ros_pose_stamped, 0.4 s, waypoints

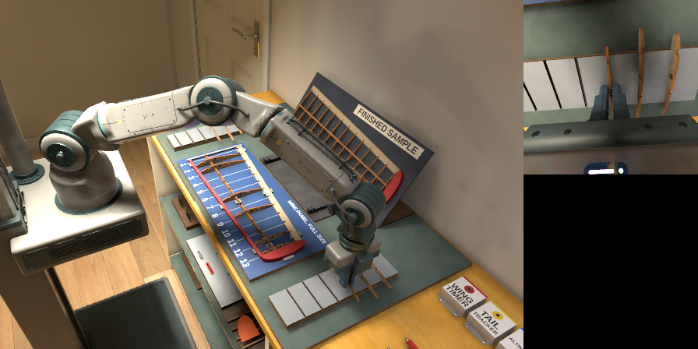R 515 -498 44, 0 -1 -100, 100 1 0, 6. Base. Camera 66 -926 801, 37 69 -62, 89 -46 2
pose: {position: {x: 0.5151, y: -0.4980, z: 0.0436}, orientation: {x: 0.704, y: 0.710, z: -0.003, w: 0.003}}
gripper: {position: 0.0062}
base: {forward: 0.0000, left: 0.0000, turn_left: 0.000}

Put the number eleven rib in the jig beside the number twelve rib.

pose: {position: {x: 0.5152, y: -0.4978, z: 0.0476}, orientation: {x: 0.704, y: 0.710, z: 0.002, w: 0.004}}
gripper: {position: 0.0000}
base: {forward: 0.0000, left: 0.0000, turn_left: 0.001}
